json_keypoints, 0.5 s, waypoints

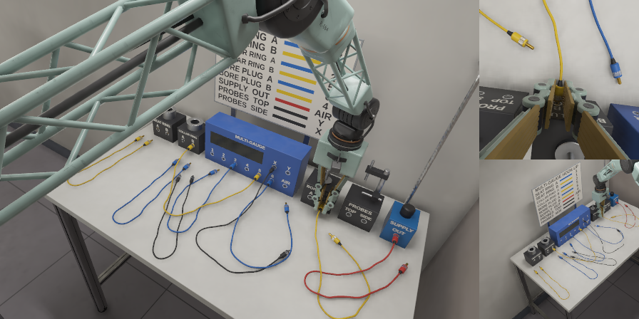R 949 -295 53, -2 0 -100, 0 100 0, 13. Base. Camera 193 -384 754, 70 37 -62, 52 -85 8
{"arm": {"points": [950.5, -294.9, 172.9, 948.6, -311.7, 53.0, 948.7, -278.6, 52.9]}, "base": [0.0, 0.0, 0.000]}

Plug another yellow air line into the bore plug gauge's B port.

{"arm": {"points": [956.2, -295.0, 172.7, 956.2, -305.3, 52.7, 956.3, -285.3, 52.6]}}
